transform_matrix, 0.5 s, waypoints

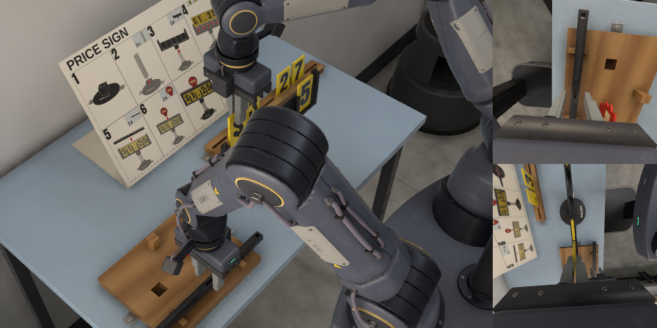R 448 104 283, 0 0 -100, -100 0 0, 4. L 359 284 67, 0 0 -100, 100 0 0, 34. Base. Camera -99 715 1086, 43 -50 -75, -76 -65 0
right matrix: 0.002 -1.000 0.001 0.448 -1.000 -0.002 0.005 0.104 -0.005 -0.001 -1.000 0.283; gripper: 0.004
left matrix: -0.003 1.000 0.003 0.359 1.000 0.003 -0.002 0.284 -0.002 0.003 -1.000 0.067; gripper: 0.034
base: 0.000 0.000 0.000

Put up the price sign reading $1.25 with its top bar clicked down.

right matrix: -0.004 -1.000 0.003 0.448 -1.000 0.004 0.002 0.103 -0.002 -0.003 -1.000 0.256; gripper: 0.000
left matrix: -0.003 1.000 0.002 0.359 1.000 0.003 0.000 0.283 0.000 0.002 -1.000 0.067
